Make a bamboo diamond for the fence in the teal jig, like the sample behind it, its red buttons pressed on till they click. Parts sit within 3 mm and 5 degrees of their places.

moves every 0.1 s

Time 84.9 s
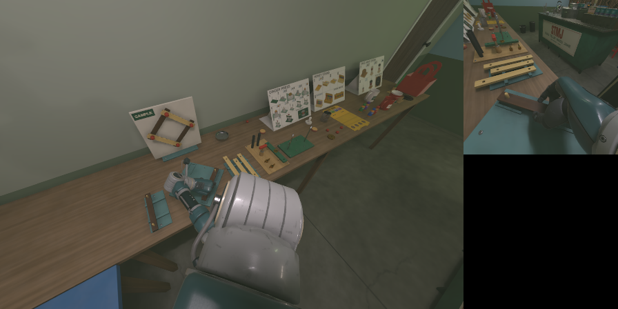C549 R471687359514584553597500474011t515528624i515563625m507545563r490543556l479539554e491639278 E426548

R500505499500501501500
R500505499500501501500
R501504499
R501504499
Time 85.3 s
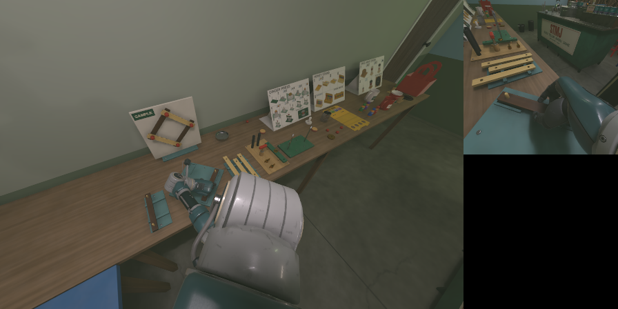C549 R471689359514584552596500473011t515528624i515563625m507545563r490543556l479539554e490639278 E426548

R501505499
R500504499
R500503499
R501502500
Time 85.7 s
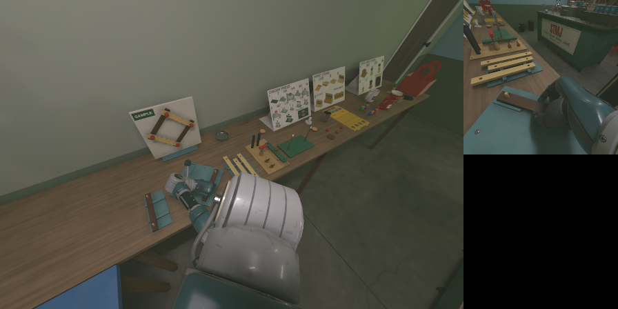C549 R470690359514584553596500473011t515528624i515563625m507545563r490543556l479539554e490639278 E426548

R501501501
R501501502
R502501502
hold
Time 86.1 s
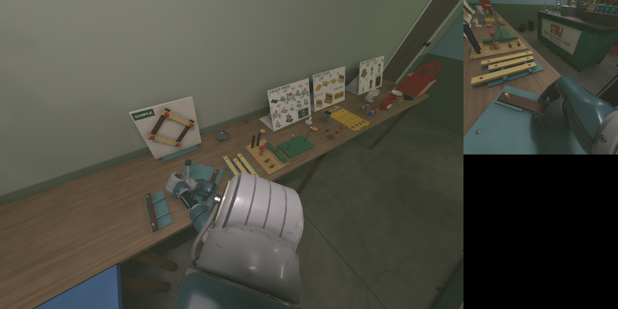C549 R471691360514584552596500473011t514528624i515563625m507545563r490543556l479539554e490639279 E426548

R501499500500500500500
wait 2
Rt501512497i502488496l500499501
Rt501504499i501496499l500499500
Rt500499500i500501500l500501500
Rt500499500i500501500l500501500
Rt500498500i500502500
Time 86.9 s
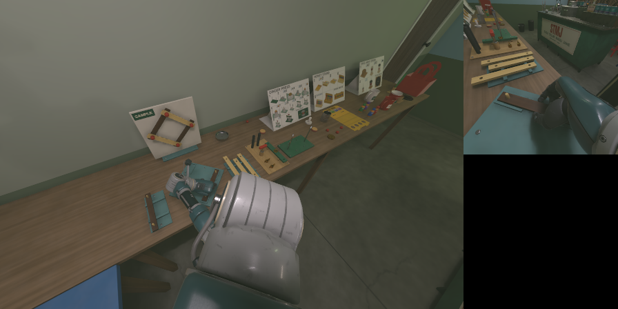C549 R471691360514584552596500473014t514526624i515565625m507545563r490543556l479539554e490639279 E426548

Rt500498500i500502500
Rt501494500i500506500m500500502r500499502l501500501
Rm500499506r500497503l500500503
Rt501497500r500499505l501500503
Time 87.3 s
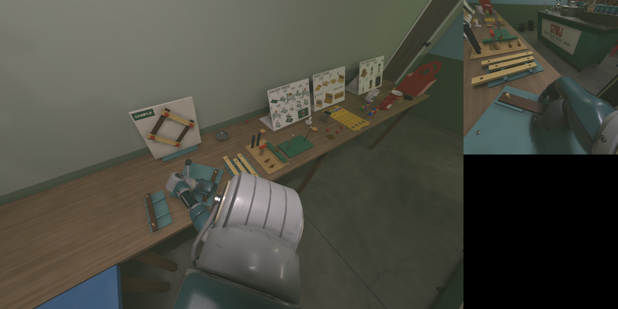C549 R471691360514584552596500473021t515522624i515570625m507544565r490542557l479539555e490639279 E426548

Rm500500506r500499503l500500503
Rt500501500m500500506r500499506l500501503
Rr500499505l500500502
Rm500500502
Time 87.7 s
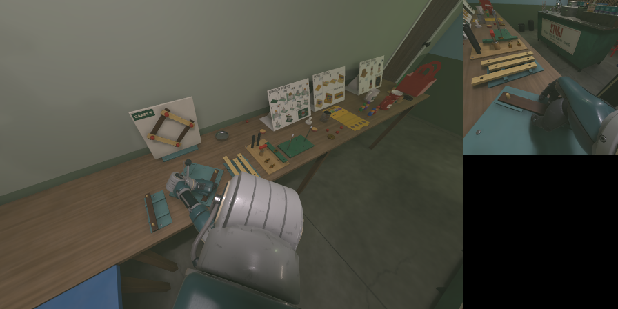C549 R471691360514584552596500473022t515521624i515572625m507544573r490540564l478539559e490639279 E426548

Rm500500501r500500502l501500501
R501497499
R501488499r500500501
R501477499
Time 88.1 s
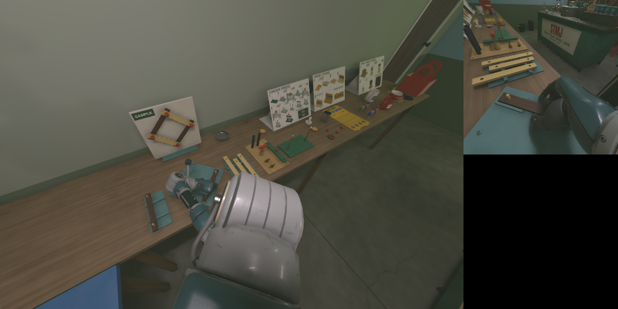C549 R471689360514584552596500473021t515522624i515572625m507544574r490540565l479539560e490639279 E426548

R500465498500498500500
R501456498500495500500
R501449495501491500500e514503497
R499447489501489500500e516504496
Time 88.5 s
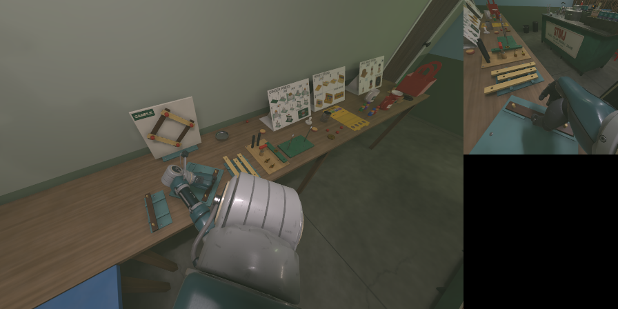C549 R471675360511584553598500478021t515522624i515572625m507544574r490540566l479539560e494640277 E426548

R495456475501488499500e516504487
R488469462501487499500e514503479
R477484456501487499500e509502477
R466495458501487500500e500501480
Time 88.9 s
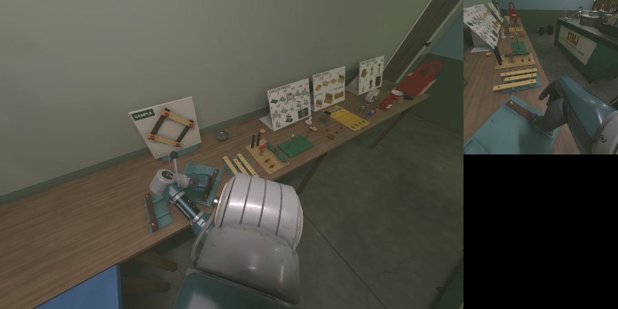C549 R465659347501584555600500498021t515522624i515572625m507544574r490540566l479539560e499641270 E426548

R456500466501487500500e491499489
R449500475501487500500e484497498
R446500481500487500500e479496505
R446500483500487500500e477496509
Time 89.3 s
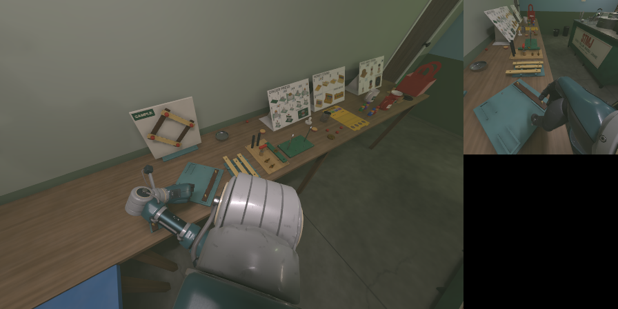C549 R445659336491583555599500516021t515522624i515572625m507544574r490540566l479539560e494640268 E426548

R446499484500487500500e477495512
R447499484501487501500e476494514
R447500484501487501500e475492514
R448504485500487501500e474491512
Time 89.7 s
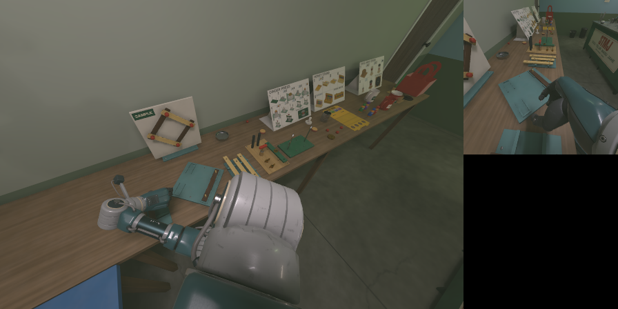C549 R422659329481582553594500534021t515522624i515572625m507544574r490540566l479539560e484638273 E426548

R453513486500488500500e477491507
R462523488500489500500e484493506
R477527492500492501500
R489527496500495501500
